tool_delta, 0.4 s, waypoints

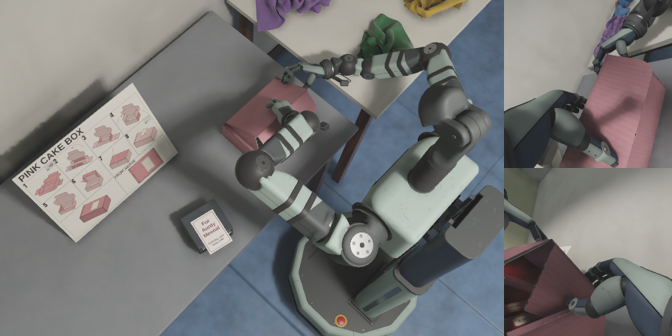R 156 1481 886, -67 43 -60, -71 -60 36, 44, tips 19 14 104, 17 70 105, 3 72 105, -10 71 102. L 116 1436 747, -13 99 11, 35 15 -92, 81, tips 13 12 103, 18 -90 104, 3 -89 106, -11 -90 103. Base. Camera 1585, 2 93 38, 100 -2 0

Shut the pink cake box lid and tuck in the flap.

R496494506501500501507t494492500i500499500m500497500r500499500 L492481526500500500496t500499500i500500500m500501499
